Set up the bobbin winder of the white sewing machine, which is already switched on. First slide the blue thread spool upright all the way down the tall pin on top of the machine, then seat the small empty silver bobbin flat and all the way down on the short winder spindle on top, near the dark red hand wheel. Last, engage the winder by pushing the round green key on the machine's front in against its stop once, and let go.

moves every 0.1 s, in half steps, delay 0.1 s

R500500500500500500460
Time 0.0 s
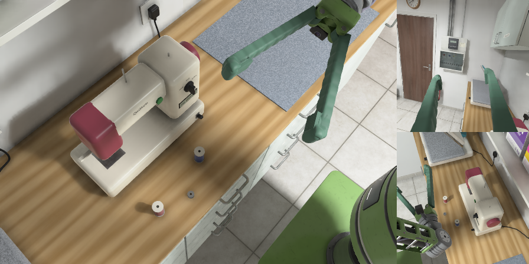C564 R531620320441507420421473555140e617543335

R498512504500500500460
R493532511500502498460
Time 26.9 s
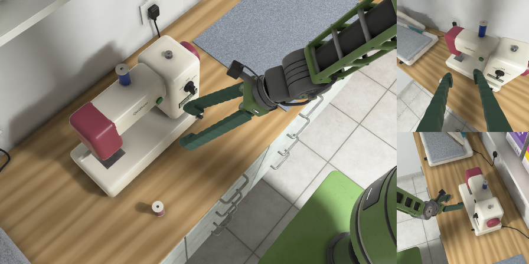C564 R499698352435575506510500600070e592550326

done
